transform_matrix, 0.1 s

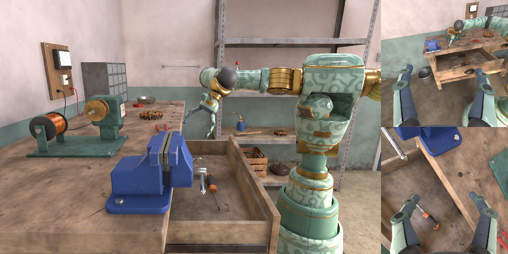R 395 -392 986, 41 -40 -82, -18 -91 36, 69, tips 0 -41 97, 0 39 97. L 331 124 1152, 21 -96 -21, -97 -18 -17, 83, tips 0 50 96, 0 -49 97. Camera 992 -191 1162, -90 -33 -27, -34 94 0
right matrix: 0.892 -0.184 0.413 0.395 -0.002 -0.915 -0.404 -0.392 0.452 0.360 -0.816 0.986; gripper: 0.069; thumb: 0.000 -0.041 0.097; index: 0.000 0.039 0.097
left matrix: -0.127 -0.969 0.211 0.331 -0.236 -0.178 -0.955 0.124 0.964 -0.171 -0.206 1.152; gripper: 0.083; thumb: 0.000 0.050 0.096; index: 0.000 -0.049 0.097

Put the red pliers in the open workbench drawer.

right matrix: 0.943 -0.053 0.329 0.359 0.075 -0.929 -0.362 -0.431 0.325 0.366 -0.872 0.993; gripper: 0.053; thumb: 0.000 -0.039 0.098; index: 0.000 0.033 0.098
left matrix: -0.127 -0.969 0.211 0.331 -0.234 -0.178 -0.956 0.123 0.964 -0.171 -0.204 1.152
